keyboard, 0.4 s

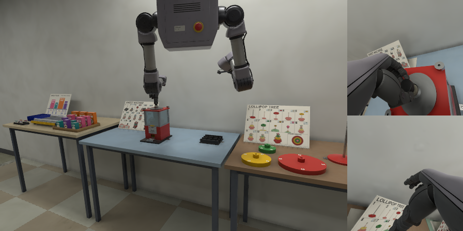R 495 90 1547, 39 92 0, 73 -30 62, 96, tips 15 -12 123, 26 105 124, 5 106 125, -16 106 122, -40 102 103. L -150 217 1673, -1 100 0, 11 0 -99, 28, tips 15 -25 124, 22 -68 125, 5 -68 125, -12 -41 57, -27 -39 53. Base. Camera 524, -1 20 98, 100 4 0

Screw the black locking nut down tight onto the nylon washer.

L> f1 e48 x16 little 0 0 -1
